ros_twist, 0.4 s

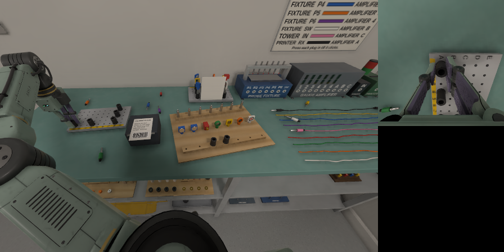R 788 368 41, 0 0 -100, 99 -13 0, 19. Base. Camera 235 -20 452, 69 -18 -70, -25 -97 0

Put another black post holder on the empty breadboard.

twist: {linear: {x: 0.000, y: 0.000, z: -0.002}, angular: {x: 0.00, y: 0.00, z: 0.00}}
gripper: {position: 0.038}
cmd_vel: {linear: {x: 0.000, y: 0.000}, angular: {z: 0.000}}
